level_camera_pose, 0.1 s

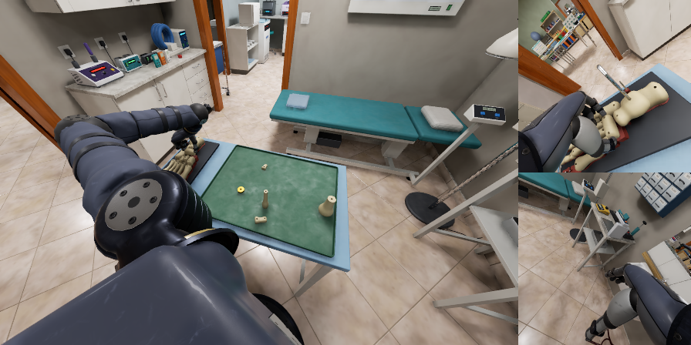R 570 306 -248, 0 100 0, 87 0 49, 96, tips 15 -12 123, 21 106 124, 4 106 125, -13 107 122, -28 104 102. L -317 507 604, -1 100 -1, 97 1 -24, 28, tips 15 -17 124, 15 -76 125, 7 -44 67, -10 -40 60, -21 -39 55. Base. Head 51 48. Camera 591, 0 74 67, 100 0 0
R642576188500600500587500549096t500500500i500500500m500500500r500500500l500500500 L421627401499600499597501476028t500500500i500500500m500500500r500500500l500500500 B500500500 E500500

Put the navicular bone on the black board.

L421627401498600500597502476013t501493499i501507499r500500499l501500500
